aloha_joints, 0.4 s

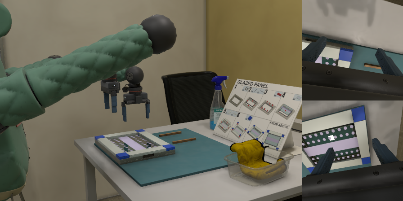R joints 112 3 -99 108 -71 76 93, 528 255 176, 0 0 -100, -14 99 0, 83. L joints 106 66 -107 117 94 -85 -32, 676 366 94, 0 0 -100, 99 13 0, 110. Torso joints 489. Camera 233 -1225 476, 31 94 -18, 95 -32 -3
[1.853, 1.145, -1.867, 2.041, 1.649, -1.479, -0.562, 1.00, 1.963, 0.059, -1.720, 1.885, -1.238, 1.335, 1.621, 0.76, 0.489]

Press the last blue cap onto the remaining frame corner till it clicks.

[1.853, 1.146, -1.867, 2.041, 1.649, -1.479, -0.563, 1.00, 2.001, 0.102, -1.673, 1.833, -1.178, 1.410, 1.542, 1.00, 0.489]
